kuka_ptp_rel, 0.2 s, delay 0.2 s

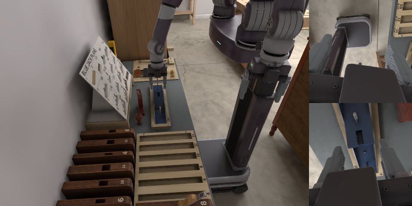R joints -31 58 22 75 0 25 -57, 438 39 118, 0 0 -100, 100 -3 0, 61. L joints 75 6 23 127 1 25 -1, 131 445 322, 0 -1 -100, 96 -28 0, 94. Torso joints 932. Base. Camera 479 946 716, -1 -79 -62, -100 5 -5

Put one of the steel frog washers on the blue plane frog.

R: PTP_REL {A1 4.68, A2 -5.34, A3 1.89, A4 5.35, A5 0.44, A6 -2.13, A7 6.05}
L: PTP_REL {A1 0.03, A2 0.08, A3 -0.01, A4 -0.08, A5 0.01, A6 0.03, A7 -0.04}
